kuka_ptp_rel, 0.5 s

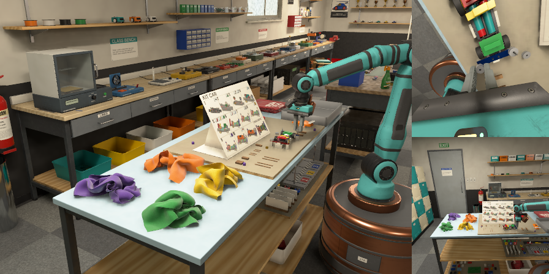R joints 1 -12 120 0 71 138, 520 -8 74, 0 0 -100, 66 -76 0, 18. Base. Camera 1181 1577 618, -12 -93 -33, -99 13 0

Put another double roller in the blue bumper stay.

PTP_REL {A1 -0.03, A2 0.40, A3 1.47, A4 0.00, A5 -1.87, A6 0.03}
GRIP(0.0)
